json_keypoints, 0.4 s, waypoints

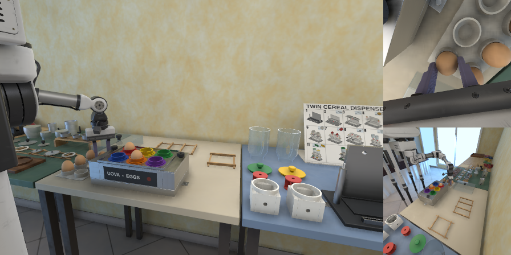R 670 136 46, 0 1 -100, -71 70 0, 39. Base. Camera -29 -446 370, 94 23 -23, 24 -97 1
{"arm": {"points": [669.9, 135.0, 166.0, 691.1, 115.2, 45.9, 649.3, 156.4, 46.1]}, "base": [0.0, 0.0, 0.000]}

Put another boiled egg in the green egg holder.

{"arm": {"points": [669.3, 132.1, 199.6, 690.2, 112.6, 79.5, 649.2, 153.1, 79.7]}, "base": [0.1, 0.0, 0.000]}
